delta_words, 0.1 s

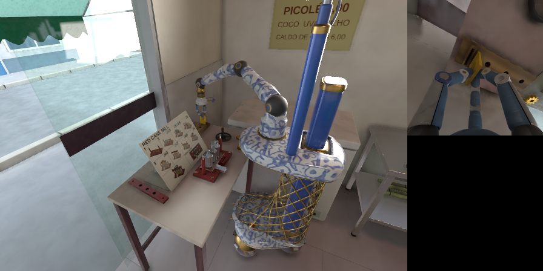R -40 656 1374, 0 100 0, -49 0 -87, 1, tips 0 -12 146, 5 4 145, -5 4 146. Base. Camera 772, -2 53 85, 100 4 0

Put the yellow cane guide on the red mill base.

R right 6 up 13 near 11 open 15t500521488i478487482m523485481 B500500500
